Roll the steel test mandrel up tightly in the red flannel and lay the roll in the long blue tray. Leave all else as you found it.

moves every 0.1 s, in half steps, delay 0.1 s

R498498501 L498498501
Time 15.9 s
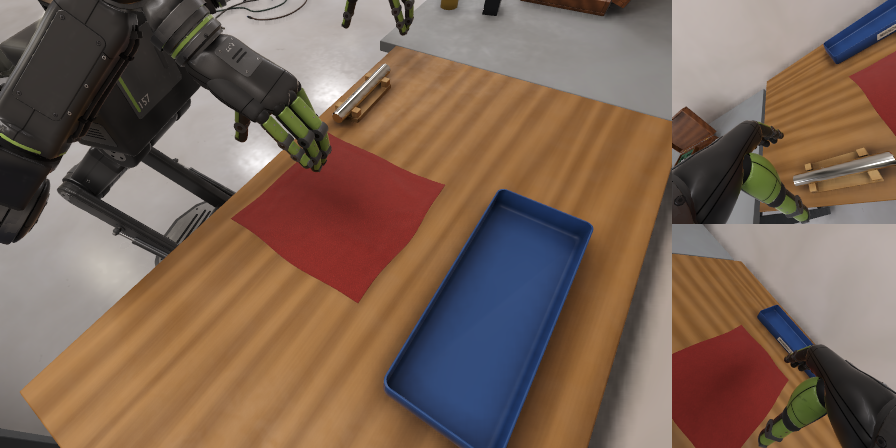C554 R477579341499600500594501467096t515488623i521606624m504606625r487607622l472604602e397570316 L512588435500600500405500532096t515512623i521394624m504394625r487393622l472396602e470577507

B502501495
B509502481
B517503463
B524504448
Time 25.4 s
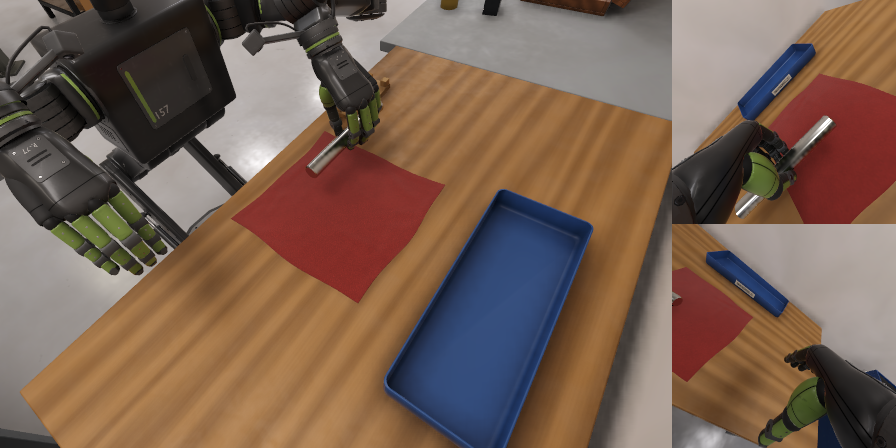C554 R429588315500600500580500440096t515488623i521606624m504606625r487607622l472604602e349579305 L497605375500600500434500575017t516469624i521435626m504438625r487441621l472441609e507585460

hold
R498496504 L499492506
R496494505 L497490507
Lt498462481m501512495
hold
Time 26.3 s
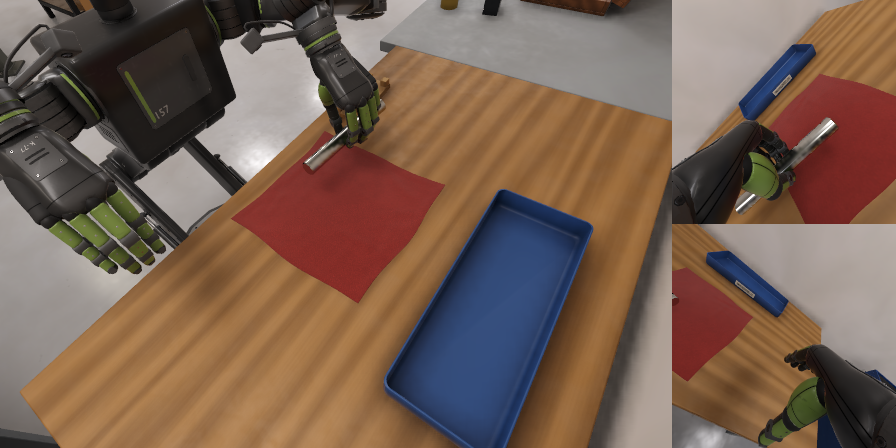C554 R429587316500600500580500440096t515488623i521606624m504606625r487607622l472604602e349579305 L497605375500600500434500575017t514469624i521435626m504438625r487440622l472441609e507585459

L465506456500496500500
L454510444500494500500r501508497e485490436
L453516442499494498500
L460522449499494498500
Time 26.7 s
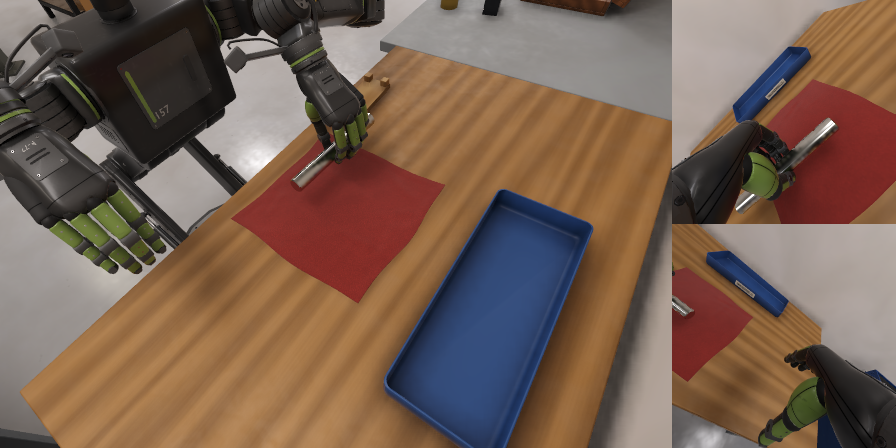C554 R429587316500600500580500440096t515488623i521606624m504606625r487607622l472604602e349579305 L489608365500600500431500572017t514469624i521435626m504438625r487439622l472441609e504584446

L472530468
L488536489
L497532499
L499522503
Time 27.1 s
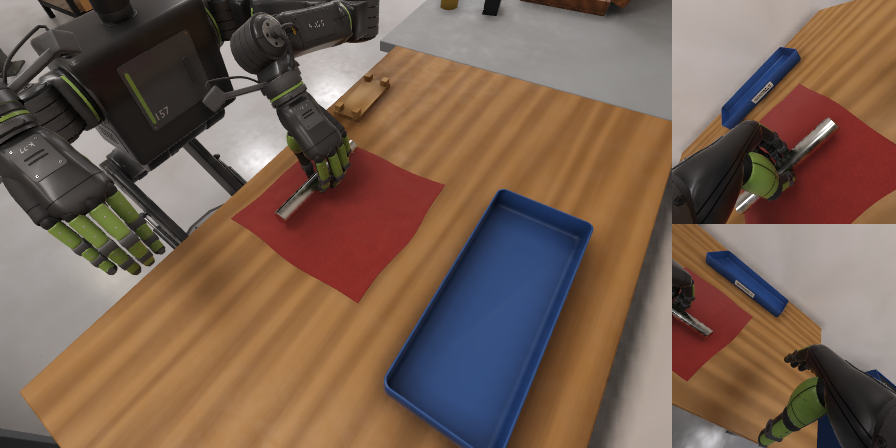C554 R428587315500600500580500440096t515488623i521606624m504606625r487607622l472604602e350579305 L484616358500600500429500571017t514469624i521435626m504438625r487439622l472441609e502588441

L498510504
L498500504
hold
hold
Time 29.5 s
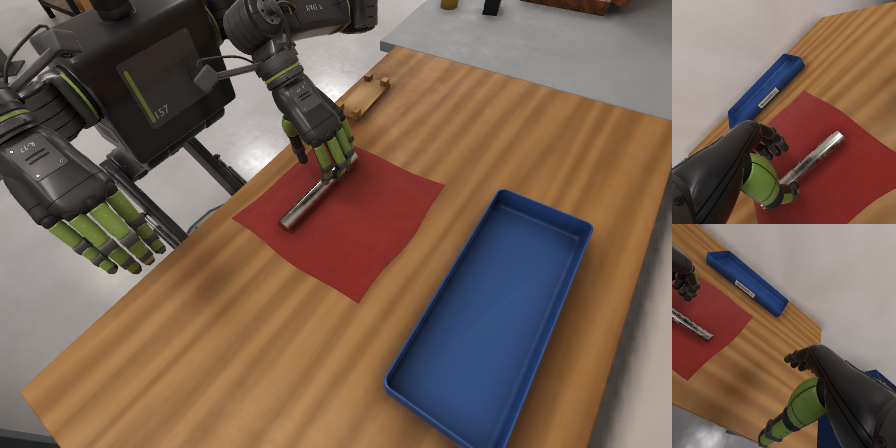C554 R428587316500600500580500440096t515488623i520606624m504598625r487602622l472603603e349579305 L484606358500600500430500571047t515484624i521422625m504422625r487422622l473420609e501582441

Rm502457453r502445450l507437472
Ri498500500m502481463r502472451l505457452
Rr501495472l503484462
Rl500501482
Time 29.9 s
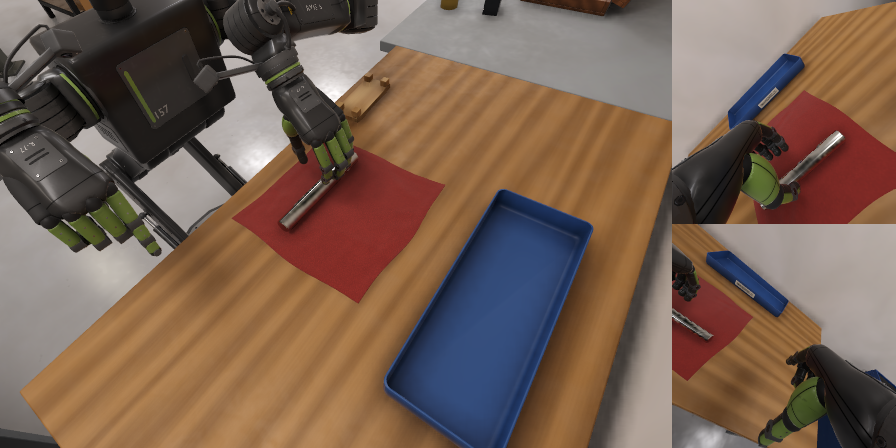C554 R428587316500600500580500440072t515488623i516604624m506544578r489540572l479537571e349579305 L484606358500600500430500571047t515484624i521422625m504422625r487422622l473420609e502582441

Rr500501497
Rr500500498l500501497 Lt500501501i500498501m500501500
Lt500507502i499492502m500510497r500506498l500501500
Lt500516501i497482501m501528479r501523487l502516497
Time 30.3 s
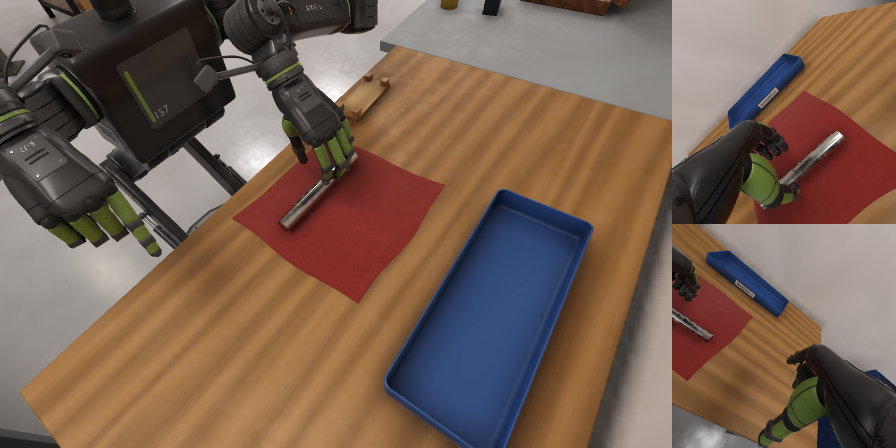C554 R428587316500600500580500440072t515488623i516605624m506543575r490540566l478539561e349579305 L484606358500600500430500571049t515486625i521419626m504424624r487423621l473420609e501582441

Lt500523499i495477498m501530463r502535468l505535483
Lt500521497i495481497m501523460r502529454l506539462
Li498489497m501509474r502516461l504523456
Li499496499m501503488r501504479l502507471
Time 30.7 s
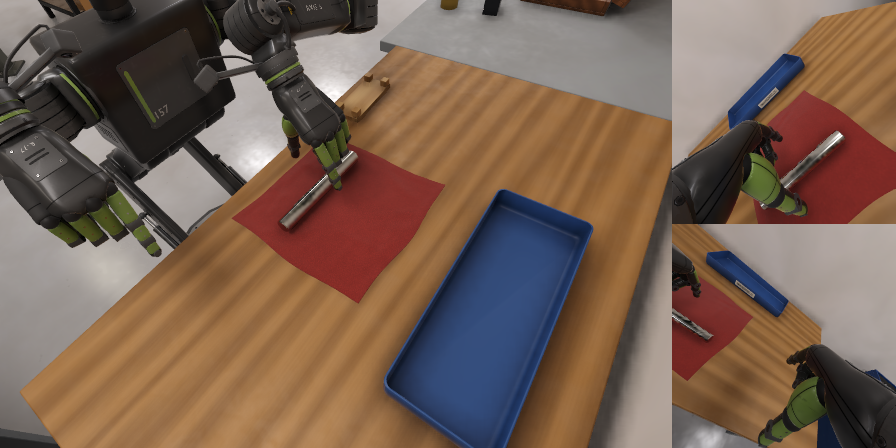C554 R428587316500600500580500440072t515488623i516605624m506543575r490540566l478539560e349579305 L484606358500600500430500571070t515510623i516395624m505456582r490459576l479462574e501582441

Lm501501494l500500488
Lm500500495r500500498
Rt500502501i500498501 Lt500496501i499502501r500499496l500499496
R509504513t500512501i499489501 L501496513500498500500t500482502i499511502l500499497
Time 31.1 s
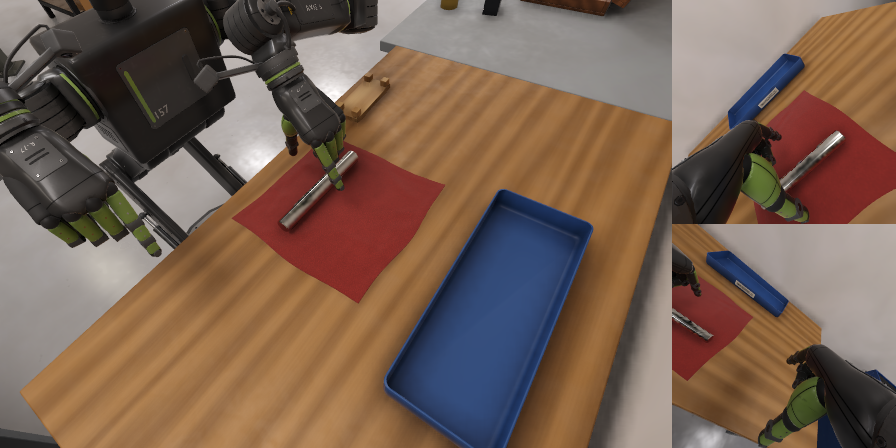C554 R428587316500600500580500440071t515488623i516605624m506543575r490540566l478539560e349579305 L484606358500600500430500571070t515511623i515395624m506457575r490460569l479461562e501582441

R520512528499500498500i499489501 L503496531500496500500i499511501
R532520543t500513501i500486501 L505496549499494498500t500486500i500513500r500500499
R540526555i500487500 L507496562499492498500t500490500i500510500
R547532562499498498500t500505499i500487500 L505494571498492501500t500488500i500512500
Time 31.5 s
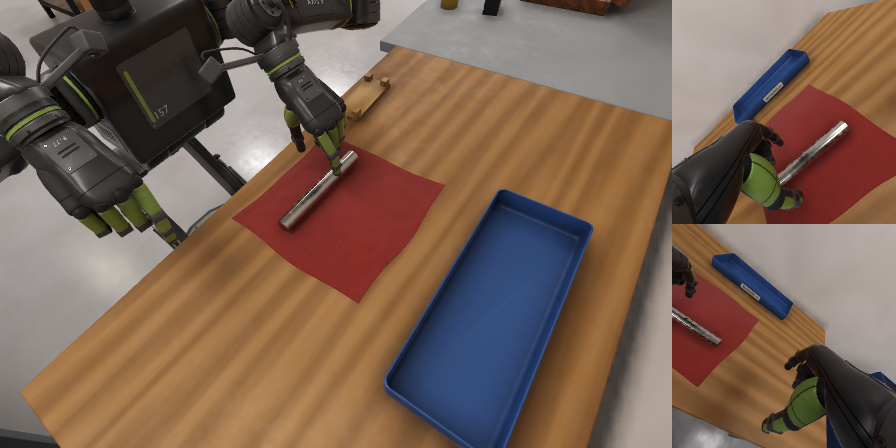C554 R435592324500600499580499440048t515503625i515589626m506543575r490540566l478539560e356578304 L485606367501600499427501568044t515493624i515411625m506457575r490460566l479461560e504582447

R549534566t500509500i500489500 L505494575500490500500t500485500i500512500e514480567
R547532562t500510500i500488500 L506496572500490500500i500511500e509472566
R542530558499500498500t500510500i500495500 L505494568500492500500t500501500i500501500e506480561
R539528553t500509500i500495500 L504496559500494500500t501490498i501513498m500500498r500500498l500500498e503478560
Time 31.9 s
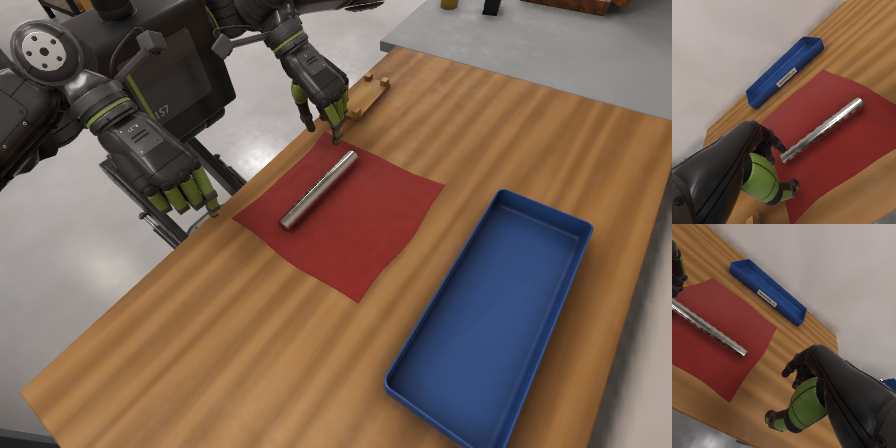C554 R445599337501600499580498440032t515512625i515575626m506543575r490540566l478539560e371578305 L486605383501600498422502563025t515480625i515423626m506457574r490460566l479461560e506578461

R535524547t500509500i500497500 L505496552502494499500t500498500i500505500m500499500r500501500l501500500e500478552
R528518537t500502499i500493499m500500499l501500499 L504496543501494497500t501486497i501516497m500500499r500500499l500500499
R522516531t500500499i500498500 L501496535500496500500t500502501i500498501
R515510519499500498500t500507499i500493499 L501496523500498500500i500498501m500500501r500499501l500500501
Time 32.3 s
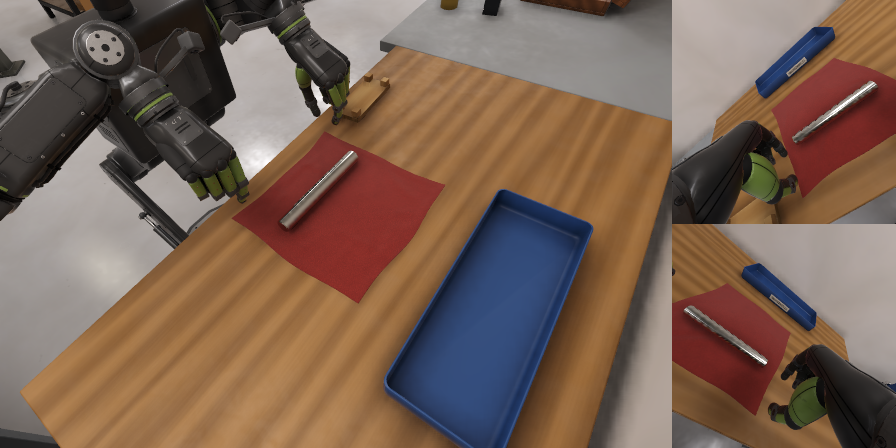C554 R452604345502600499580498441024t515518624i515570625m506543574r490540566l479539560e381578306 L487605392502600498420503560011t515472623i516434624m506457573r490460565l479461559e506576471

Rt501521496i502483496m500500498r500500497l500500498 Lr500500501l500500501
R498498501t500501500i500501500m500500501r501500500l500499500 Lt500503500
Rt500497501r500500501l500500501
Rl500500501
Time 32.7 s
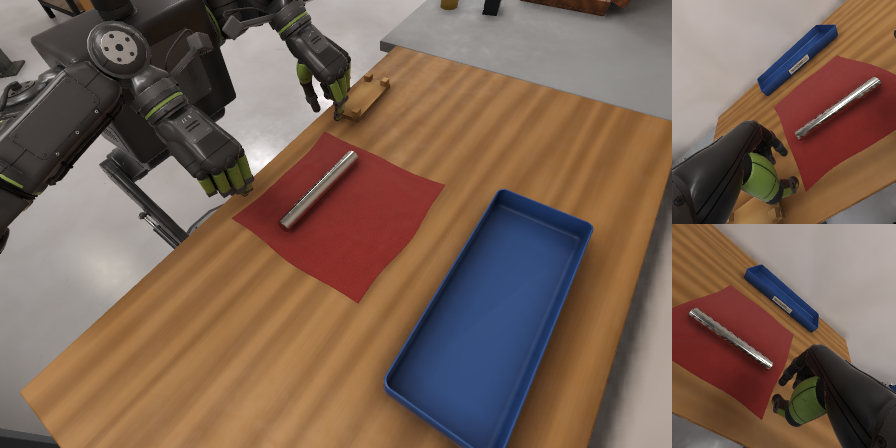C554 R453605346502600498580497441015t515525624i516567625m506543574r490540566l479539559e382578307 L488605393502600498419503559020t515478624i516428626m506456574r490460566l478461560e506576472

hold
Rt500499500
hold
L497498499
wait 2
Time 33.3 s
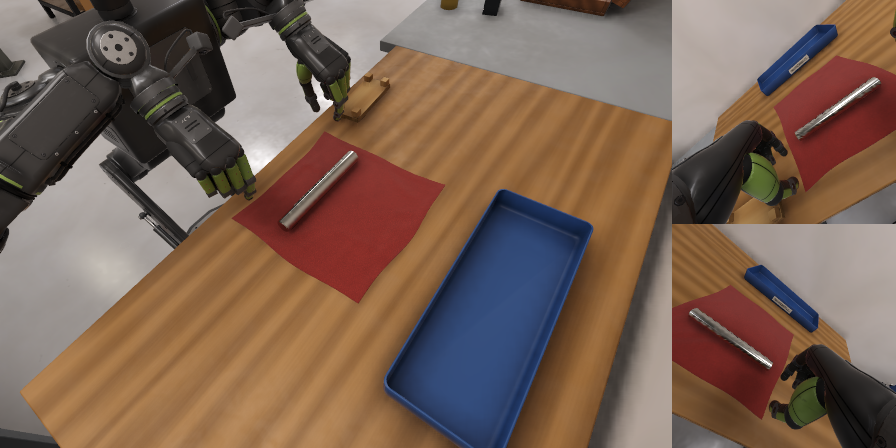C554 R453605346502600498580497441020t515523624i515571625m506543575r490540566l479539560e382578307 L487605393502600499420503559020t515478624i516428626m506456574r490460566l478461560e506576471

R501518502e496504498 L500520500
R503540501 L503540498
R504552500 L506552498
R503552498 L504552500
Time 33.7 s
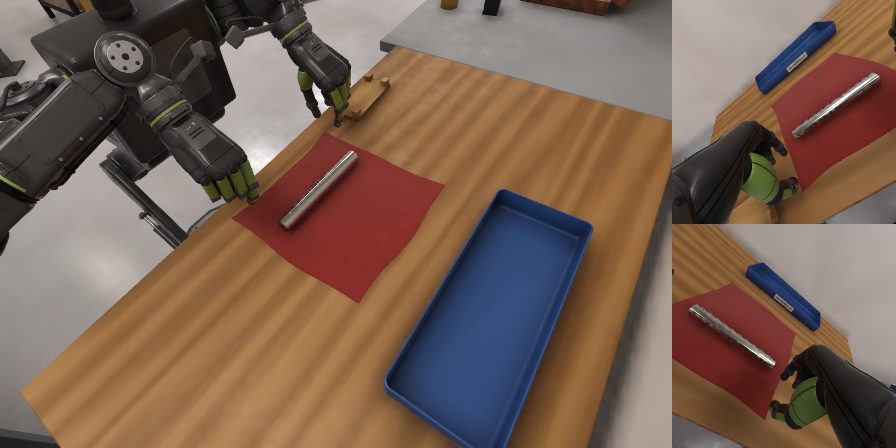C554 R453611346502600498580497441020t515522624i515571625m506543575r490540566l479539560e382581306 L488611393502600499419503559020t515478624i516428626m506456574r490460566l478461560e507580472

R500546500 L500546500
R498538501 L498536501
R498528501 L498528501
R498518501 L498520501
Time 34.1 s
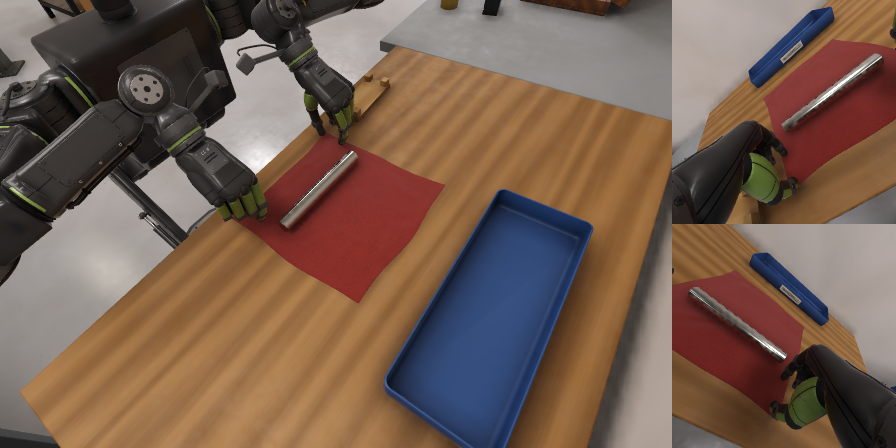C554 R454621346502600498580497441020t515522624i515571625m506543575r490540566l479539560e381586305 L489620392503600498419503559021t515478624i515428626m506456574r490460566l478461560e507585472

R500508500 L498520501
L499520503501502502500
Lt501501501
R502506499
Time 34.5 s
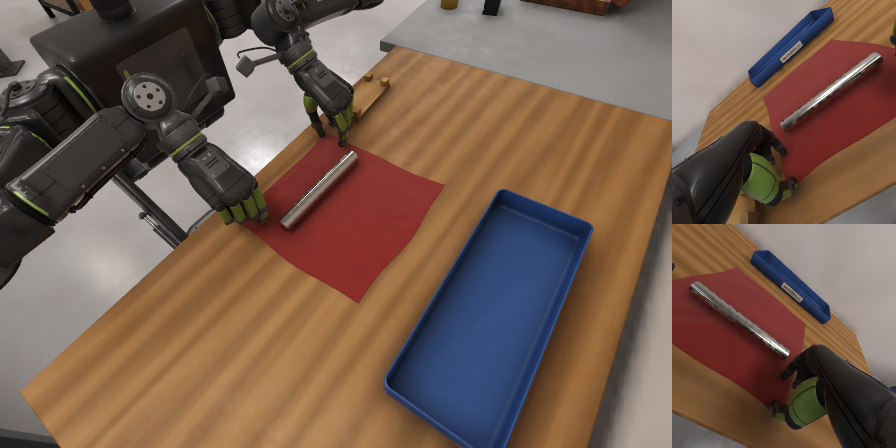C554 R454621346503600498580497441019t515523624i515571625m506543575r490540566l479539560e381586305 L489620392502600497420503560020t514477624i515428626m506456574r490460566l478461560e508585473

Rt500503500i500496500 L500518500t501497501i500507499
R503504498t500504500 L502512499i500506500
R505504497i500496500 L503506498i500506500
R507504496t500504500i500496500 L508506497t501496500i500505500
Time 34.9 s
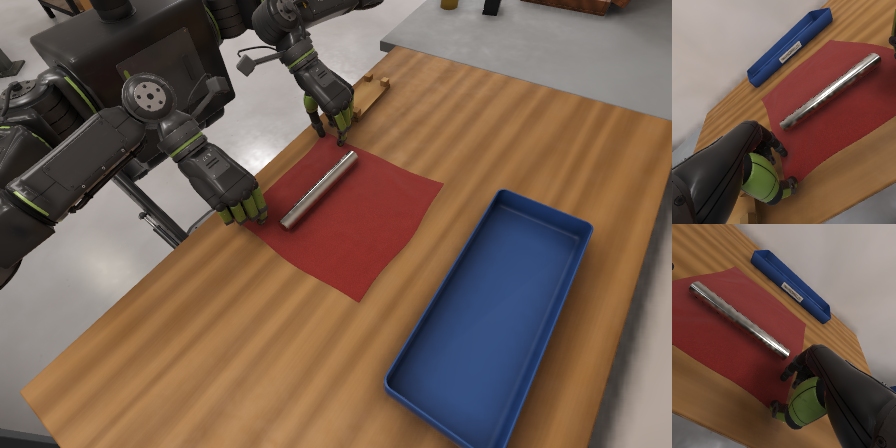C554 R454621346502600498580497441016t515525624i515568625m506543575r490540566l479539560e381586305 L488620392501600498420502560018t514477624i515432626m506456574r490460566l478461560e507585472

R507504496i500496500 L508506497t501494500i500506500
R507504496t500503500i500496500 L508506497i500506500
R505504497t500504500i500496500 L505506497t500494500i500506500
R505504497i500496500 L505506497t501494500i501507500
